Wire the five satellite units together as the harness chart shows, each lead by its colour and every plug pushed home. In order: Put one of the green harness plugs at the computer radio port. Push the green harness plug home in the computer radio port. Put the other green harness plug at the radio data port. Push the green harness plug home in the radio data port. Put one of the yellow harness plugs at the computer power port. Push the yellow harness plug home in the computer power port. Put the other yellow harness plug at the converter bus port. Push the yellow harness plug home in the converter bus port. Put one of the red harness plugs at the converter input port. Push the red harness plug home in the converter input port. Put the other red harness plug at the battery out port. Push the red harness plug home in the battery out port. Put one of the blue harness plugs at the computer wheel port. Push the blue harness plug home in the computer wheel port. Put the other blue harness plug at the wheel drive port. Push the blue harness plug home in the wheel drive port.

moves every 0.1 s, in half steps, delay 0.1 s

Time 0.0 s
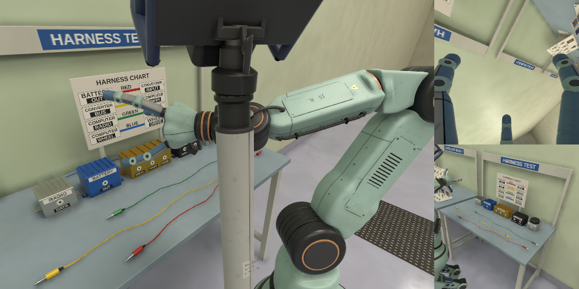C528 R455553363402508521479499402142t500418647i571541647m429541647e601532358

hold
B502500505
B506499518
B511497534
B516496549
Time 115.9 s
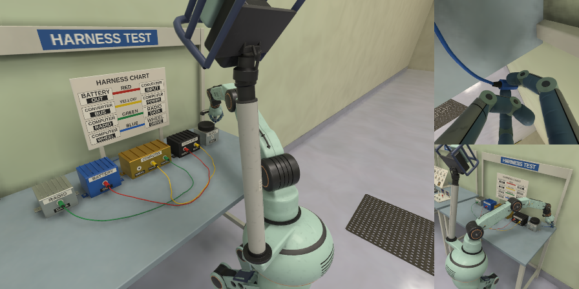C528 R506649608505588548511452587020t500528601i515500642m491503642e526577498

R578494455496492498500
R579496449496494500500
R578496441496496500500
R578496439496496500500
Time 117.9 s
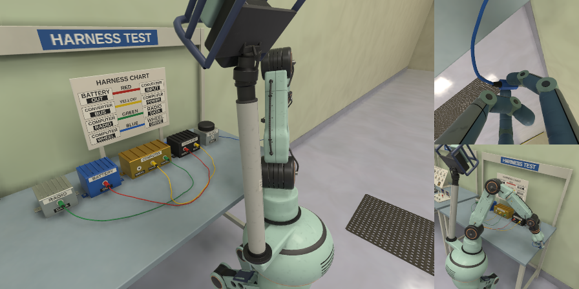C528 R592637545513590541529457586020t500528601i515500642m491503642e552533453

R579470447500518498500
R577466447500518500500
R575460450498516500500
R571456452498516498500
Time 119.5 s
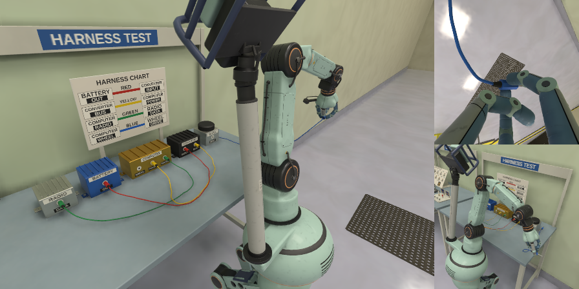C528 R636603513527591533558458569020t500528601i515500642m491504642e552529439

R520464484500506500500
R531440472500510500500
R527442473500510500500
R520458482500508500500
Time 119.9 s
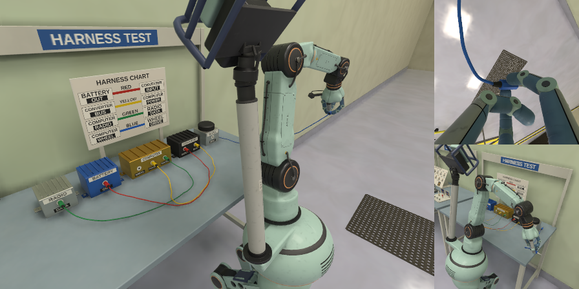C528 R640594508529591531562458566020t500528601i515500643m491504642e552529438

R509480491
hold
R500500500
hold
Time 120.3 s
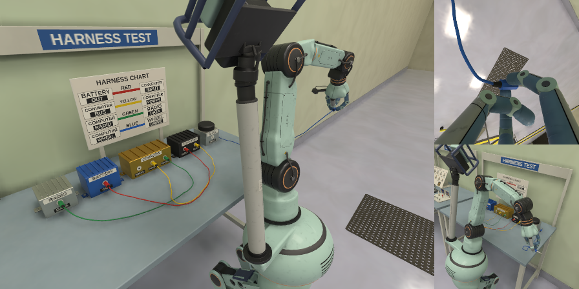C528 R642590507529591530564458565020t500528601i515500642m491504642e552529438

hold
B497501500
B486505500
B472511500
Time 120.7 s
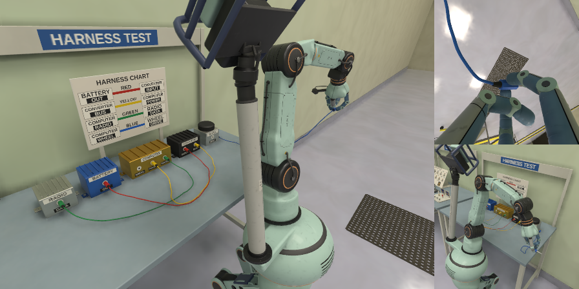C528 R642590506530591530564458565020t500528601i515500642m491504642e552529437

B459516500
B451519499
B449520499
B453519500
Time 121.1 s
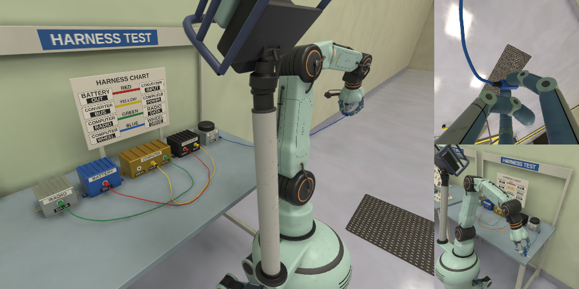C528 R651590487530591530564458565020t500528601i515500643m491504642e559529422

B462515500
B475510500
B489504500
hold
